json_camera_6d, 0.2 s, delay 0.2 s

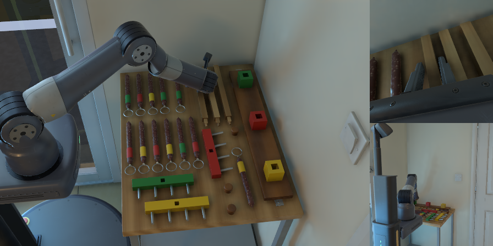R 48 -171 1559, -10 -14 99, 99 -7 9, 31. Base. Camera 1078, 1 -66 -75
{"arm": {"position": [0.048, -0.171, 1.559], "rotation": [-0.060, -0.987, -0.147, 0.994, -0.073, 0.086], "gripper": 0.031}, "base": [0.000, 0.000, 0.000]}

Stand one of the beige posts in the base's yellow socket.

{"arm": {"position": [0.048, -0.170, 1.559], "rotation": [-0.060, -0.987, -0.147, 0.994, -0.073, 0.086], "gripper": 0.000}, "base": [0.000, 0.000, 0.000]}
